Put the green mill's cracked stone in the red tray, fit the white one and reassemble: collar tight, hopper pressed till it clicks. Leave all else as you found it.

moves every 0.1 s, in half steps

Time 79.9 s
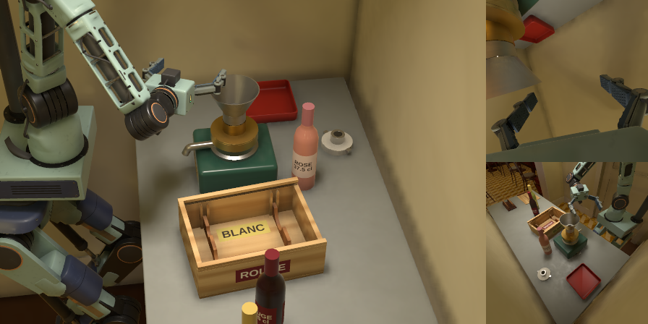C543 R470771625527522594404500528138e400698602

hold
B496497502
B486491507
B473483514
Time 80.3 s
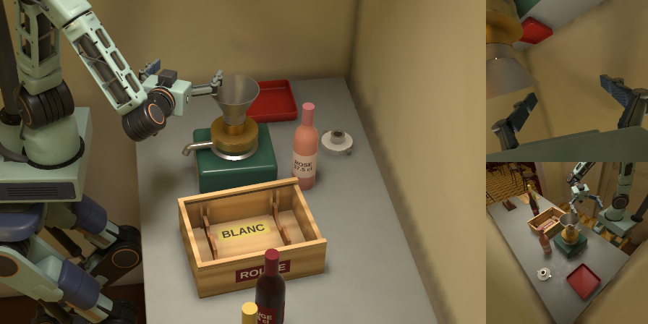C543 R467771624526522594404500526138e397698600

B462475519
B456471522
B457472521
B462475519
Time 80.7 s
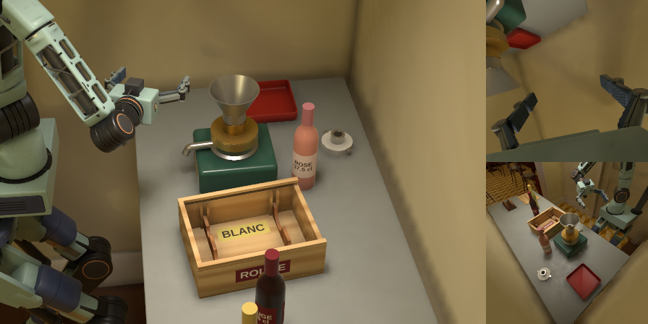C543 R448771616520522595402500520138e381698589

B471481515
B484490508
hold
hold
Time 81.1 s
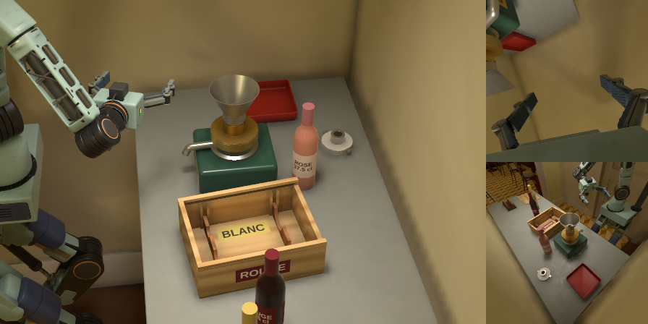C543 R442771614518522596402500518138e373698583

hold
hold
hold
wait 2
Re505500507
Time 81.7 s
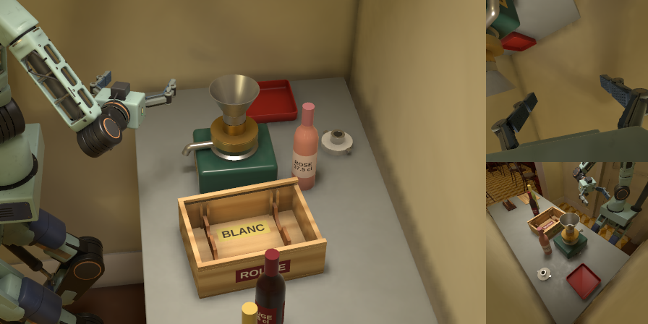C543 R442771614518522596402500518138e374698583

hold
Re508500511
hold
Re508500511
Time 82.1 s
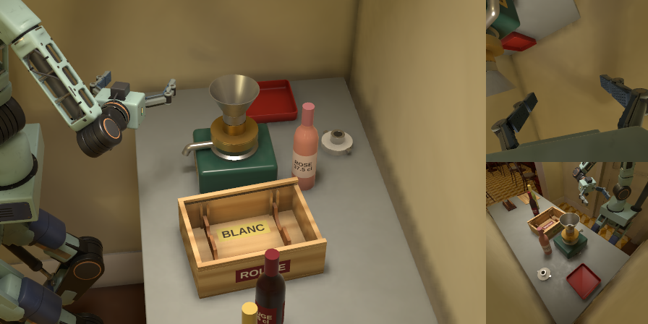C543 R442771614518522596402500518138e375698585

hold
R500502502e508500511
Re510500513
hold
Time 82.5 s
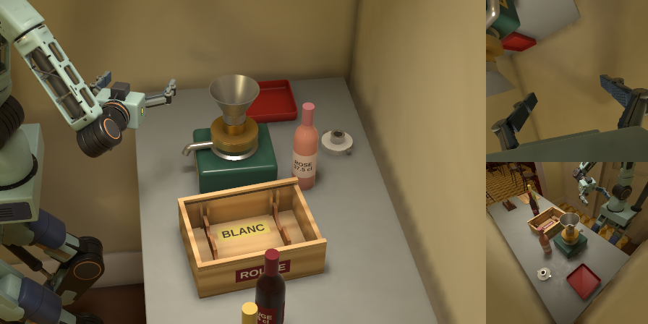C543 R442771614518522596402500518138e377698588

Re508500511
hold
Re508502515
hold
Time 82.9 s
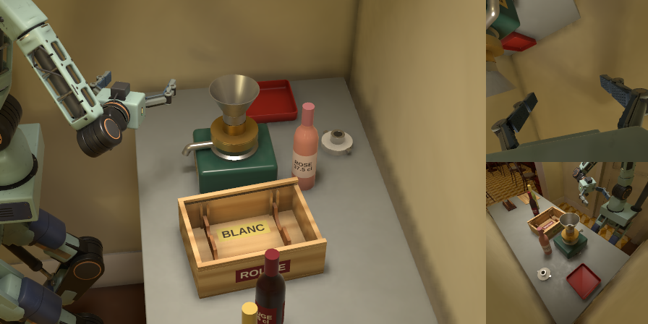C543 R442771614518522596402500519138e378699590

Re512502516
Re515502520
Re515502520
R504498499497500496500
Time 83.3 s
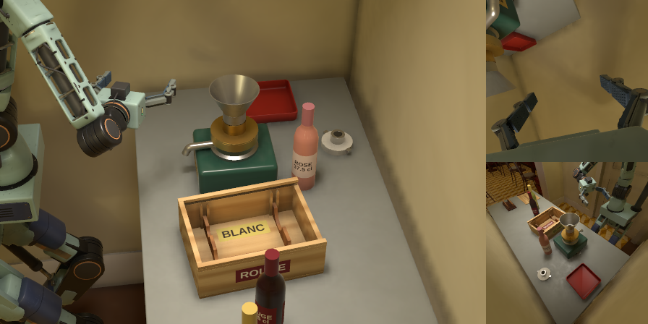C543 R442771614518522596402500518138e381699594

R514494500493500491500
R530488500485500480500
R547482502475500465500
R559478504463498449500
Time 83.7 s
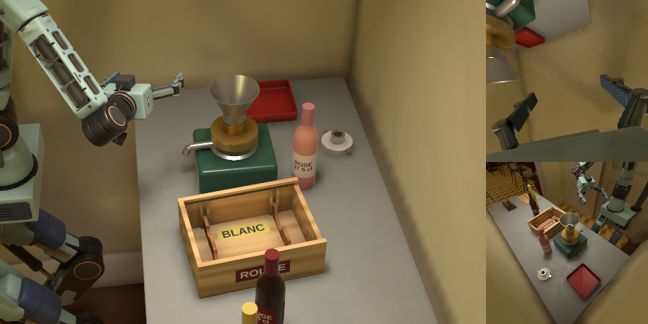C543 R448769614522530593403518517138e376698593

R568474507448492435500
R570474508437486426500
R570474510431480425500
R567476515429476427500
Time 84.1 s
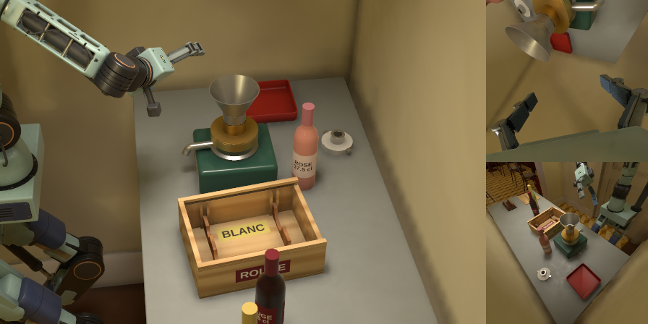C543 R463763616534554577426566487138e361697590

R565478517428470429500
R563480519422466432500
R562482522421464438500
R558486524428464447500
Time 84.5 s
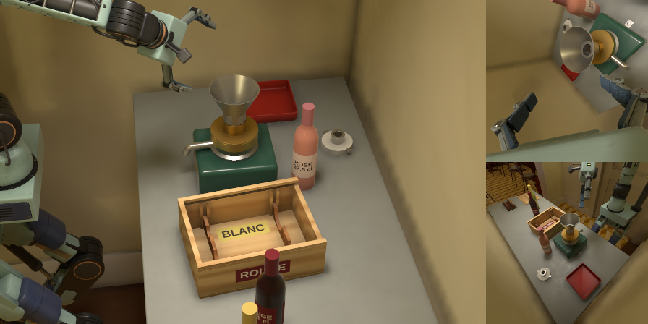C543 R477759620549570551472569433138e356697588

R552490523438468458500e512498502
R540502511447476469500
R525512492456484476500
R512524472457488480500
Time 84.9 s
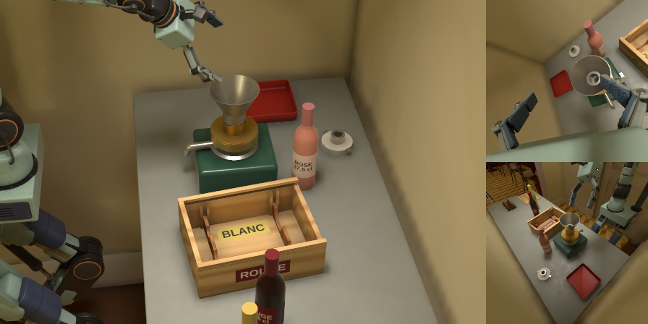C543 R486759622559574531502537407138e358697589

R506530453451488479500
R503532449451490483500
R500500500500500500500
hold
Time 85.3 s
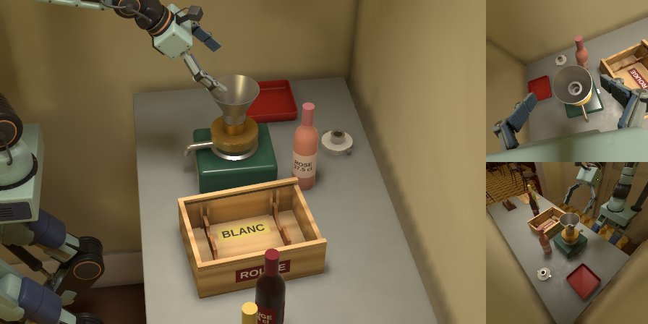C543 R487763616565574518510515402138e356697589

hold
hold
hold
R500502500
R506510497494498499500
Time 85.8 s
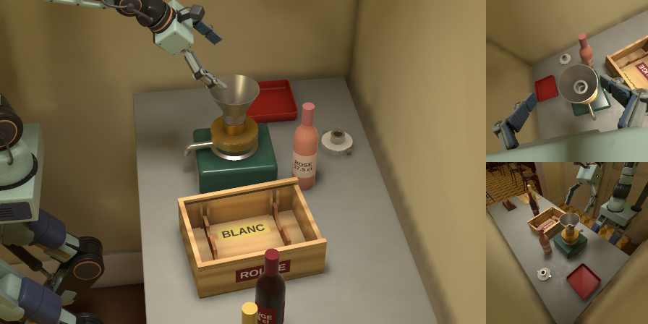C543 R487762617564574520509518402138e357697589

R511520494487496496500
R500500500500500500500
hold
hold
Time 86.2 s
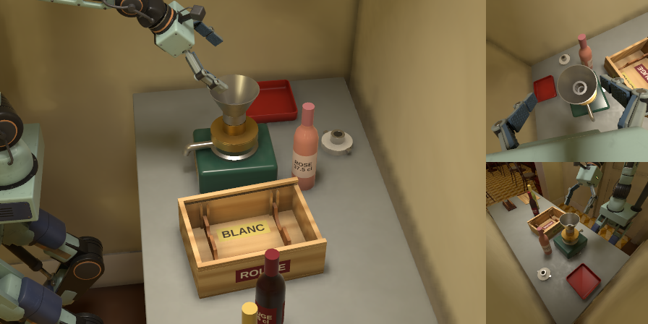C543 R487762617564574519510517402138e357697589

hold
hold
R500500500
E510499
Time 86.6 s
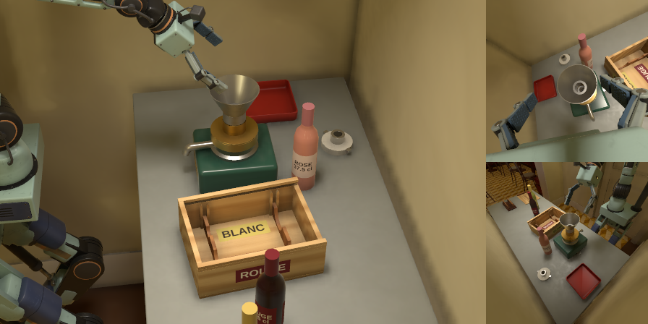C543 R487763617564574519510517402138e357697590

E533495
E558492
E570490
E560491
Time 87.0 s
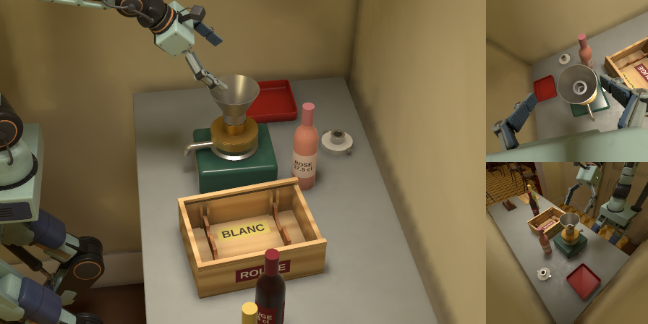C543 R487763617564574519510517402138e357697590

hold
hold
hold
hold
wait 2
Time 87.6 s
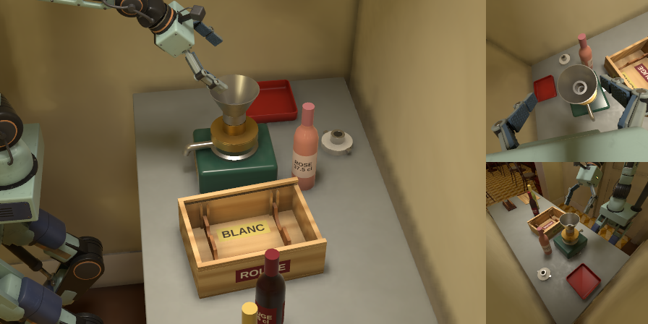C543 R487763617564574519510517402138e357697590

hold
hold
R500502500e502492500
Re504480501
Re506472503
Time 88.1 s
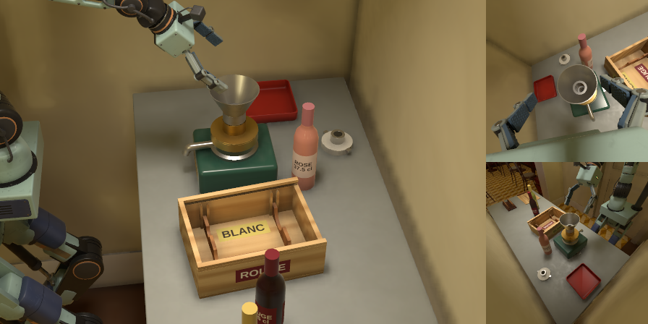C543 R487763617564574519510517402138e357695590

Re507468505
Re508466503
Re508466503
Re508470503
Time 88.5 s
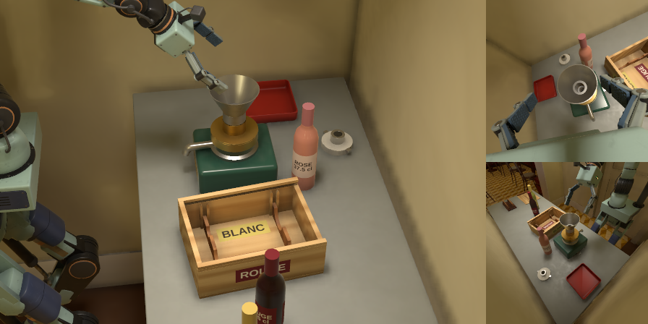C543 R487763617564574519510517402138e359687590

R500498500e506476503
Re504486503
hold
hold
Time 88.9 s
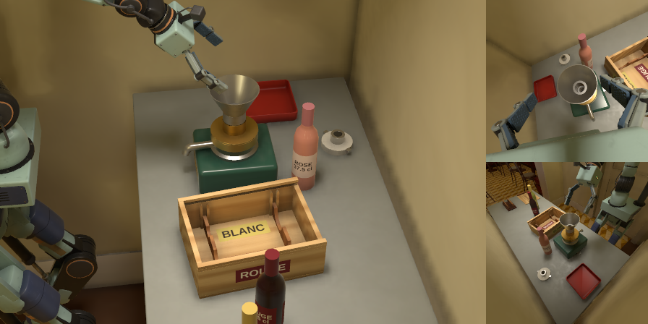C543 R487763617564574519510517402138e360684591

R505510497494498501500
R511520494487496502500
R522534492481494505500
R528544489479494504500
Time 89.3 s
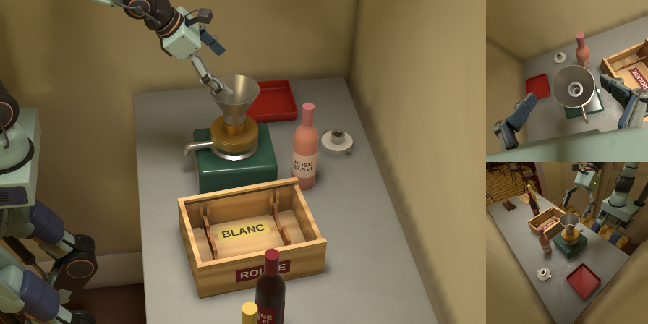C543 R491768616562578513513506401138e364684594

R528548493483496503500
R523546496490498500500
R518538499
R512530500500500500500
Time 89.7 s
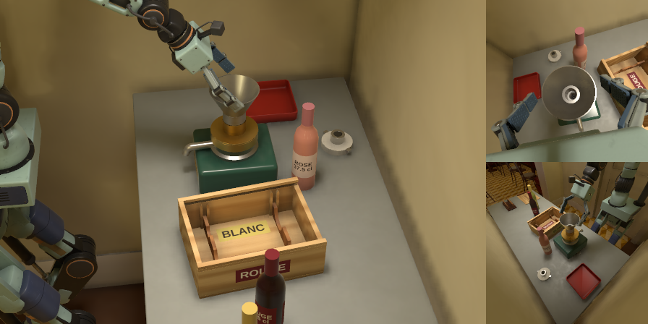C543 R496778615561579509514500401138e373685600

R506516499
hold
hold
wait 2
R500500502500500500460
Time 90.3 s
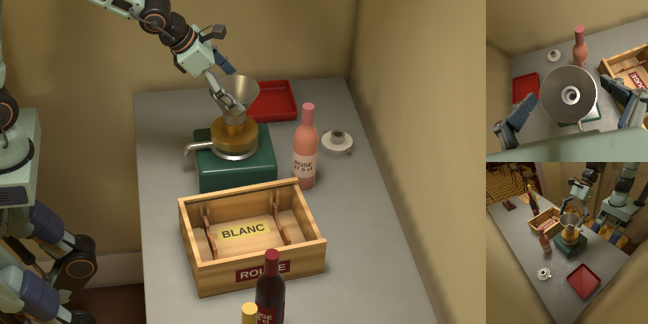C543 R496779615561579509514500401138e375685601

R500500502500500500460
R500500500500500500460
R500500500500500500460
R500500500500500500460
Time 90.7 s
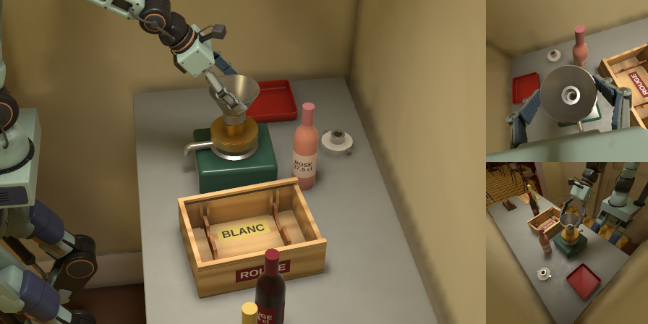C543 R496779615561579509514500401114e375685601

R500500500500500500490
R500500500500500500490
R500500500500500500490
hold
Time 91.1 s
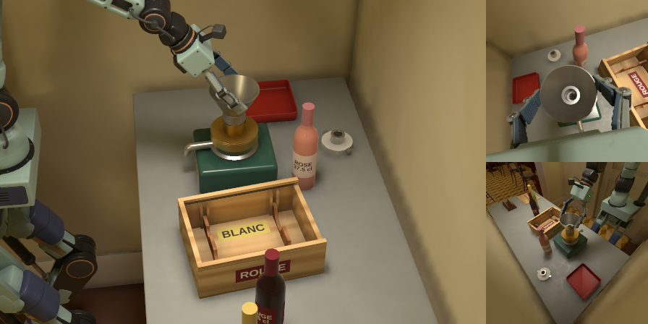C543 R496779615561579509514500401114e375685601

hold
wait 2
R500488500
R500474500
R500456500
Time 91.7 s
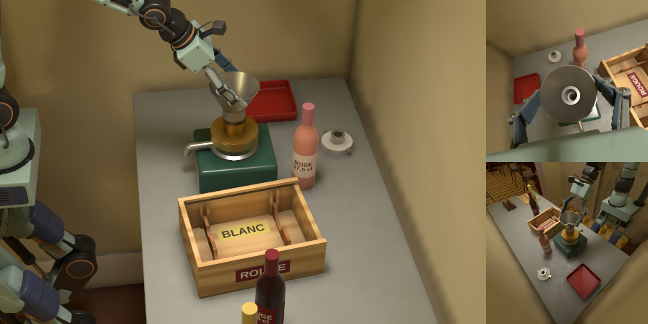C543 R496775615561579509514500401114e374685600

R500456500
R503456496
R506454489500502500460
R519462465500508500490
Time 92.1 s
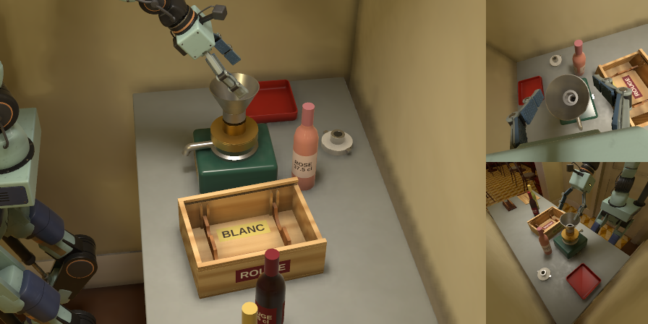C543 R497766613561579508513500401111e371685598

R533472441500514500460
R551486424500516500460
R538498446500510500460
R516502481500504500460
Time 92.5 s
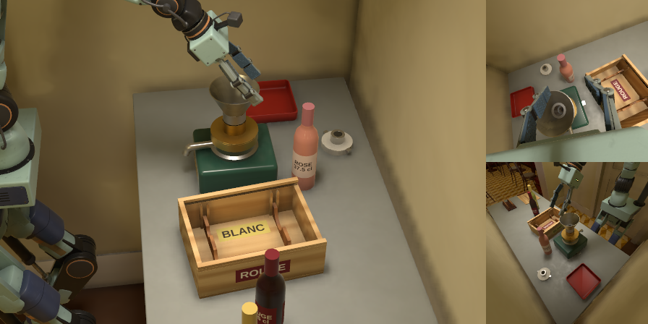C543 R505763601561579503504500400076e377686600

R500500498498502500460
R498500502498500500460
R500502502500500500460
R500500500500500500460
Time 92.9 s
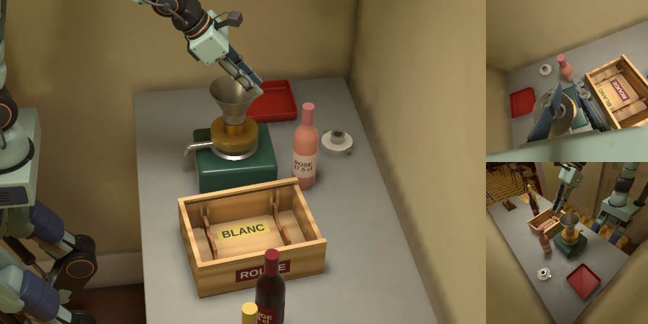C543 R505763601561579502504500400019e377686600

hold
hold
R492502509500498500540
R482504519500496500540
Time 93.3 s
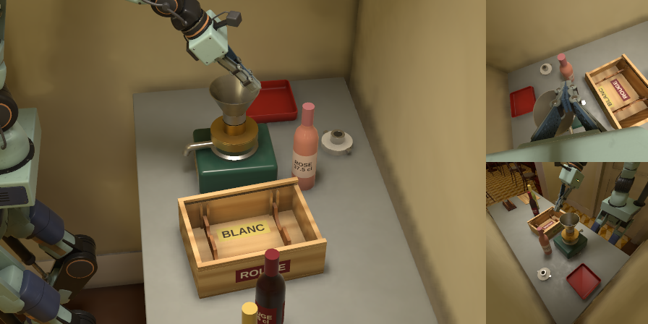C543 R504763602561579503505500400000e377686600

R470506531500494500540
R463506538500492500540
R458508541500490498540
R460508539500490500540
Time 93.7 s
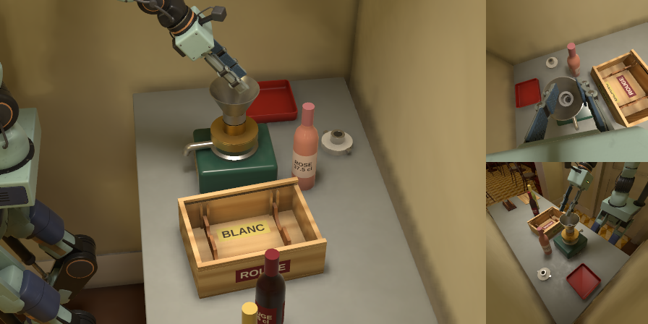C543 R495765610562579507511500401052e370685597

R468506531500492500540
R480506523502496500540
R488504512502498500540
R497500506500498502540
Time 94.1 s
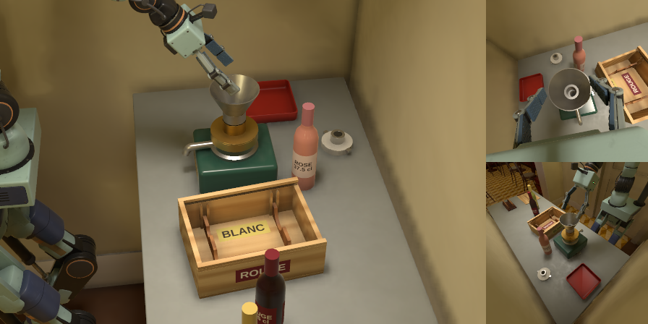C543 R491766614561578509514500401109e366684595

R500500500500500502536
hold
hold
hold
hold
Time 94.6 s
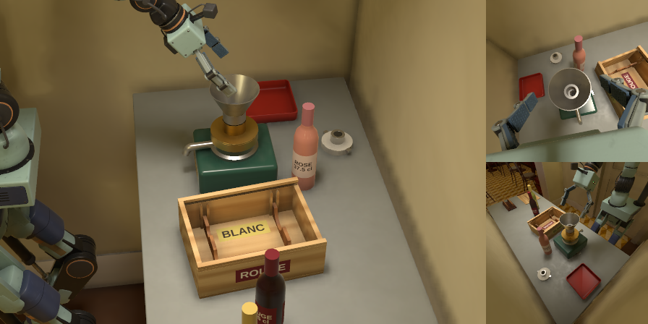C543 R491766614561579509514500401137e366684596

R502508500
R506518499
R512530500
R514540501500500498500
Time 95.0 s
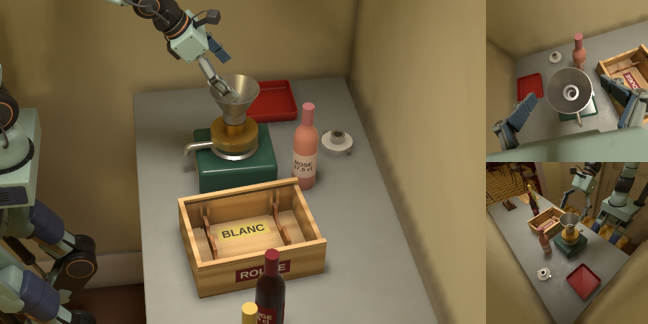C543 R493771614561579509514500401137e369684597

R512540502
R510536502
R510528502
R508520499
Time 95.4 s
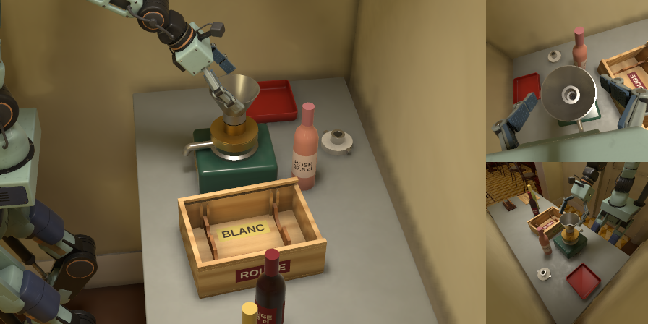C543 R496778615561578509514500401137e374685600

R504510499
hold
hold
hold
R498500500500500500460
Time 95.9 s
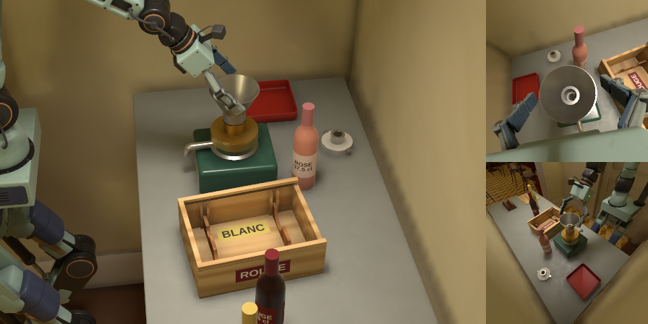C543 R496779615562578509514500401137e375685600

R500500500500500500460
R500500500500500500460
R500500500500500500460
R500500500500500500460
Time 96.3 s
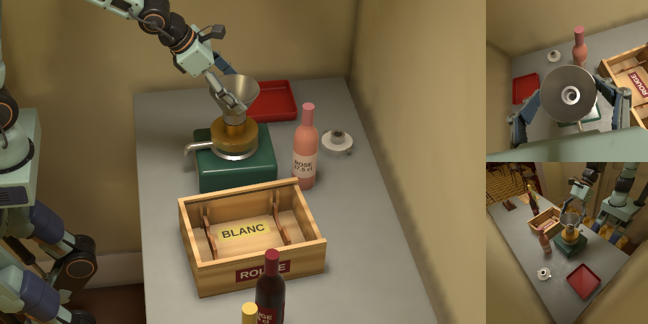C543 R496779615562578509514500401114e375685600

R500500500500500500490
R500500500500500500490
R500500500500500500490
hold
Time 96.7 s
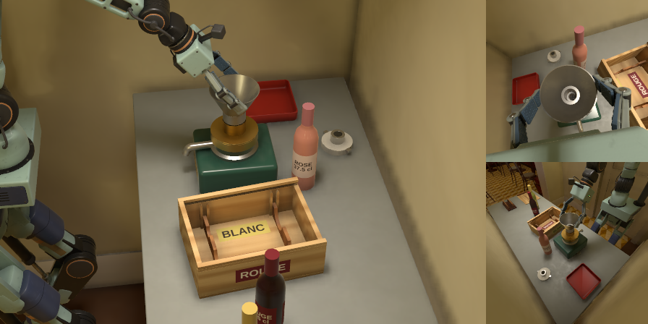C543 R496779615562578509514500401113e375685600

hold
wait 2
R500488500
R500474500
R500462500
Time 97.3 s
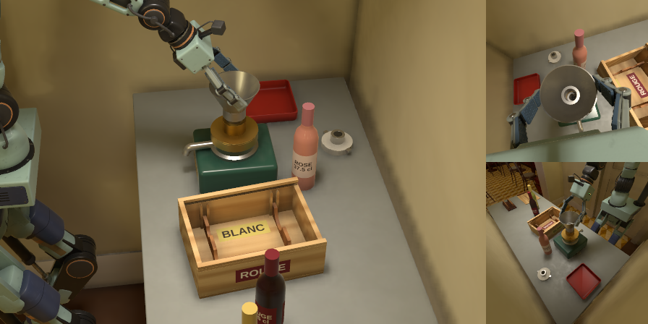C543 R496775615561579509514500401113e374685600

R500456500
R503454496
R506454489500502500500
R519462465500508500500
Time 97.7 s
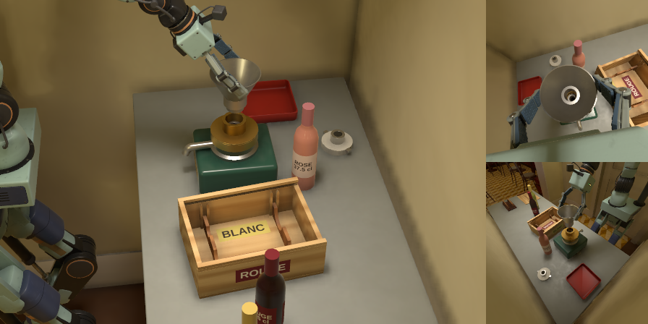C543 R497765613561578508513500401113e371685598

R533470441500512500500
R551486424500516500500
R564498416500518500500
R572510418500516498500
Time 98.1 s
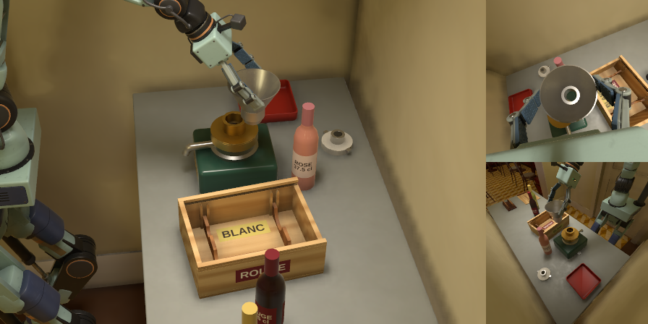C543 R509763596561579501501500400113e379686600

R577516423500516498500
R580520429498514498500
R585526436498510500500
R585532445500508498500
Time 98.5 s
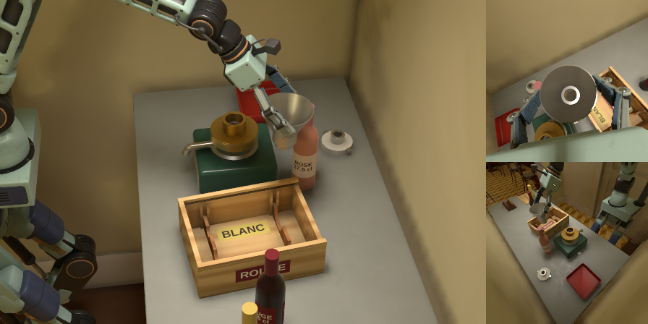C543 R526768581561579495492500400113e398693602

R589538449500508498500
R589544458498506498500
R590552466498504498500
R588558474500504498500e587574492
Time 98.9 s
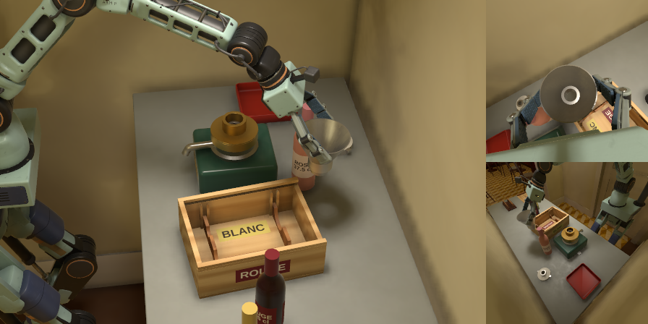C543 R546779572560579493488500401113e418705600

R583566479
R574576487
R565584492
R549590497
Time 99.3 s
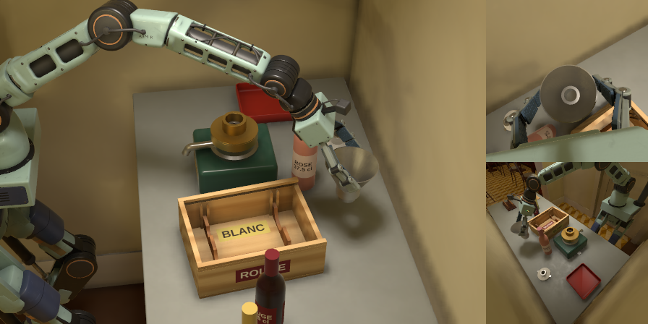C543 R561796568560579493487500401113e434723597

R535592500
R518580501
R508560503
R499542504
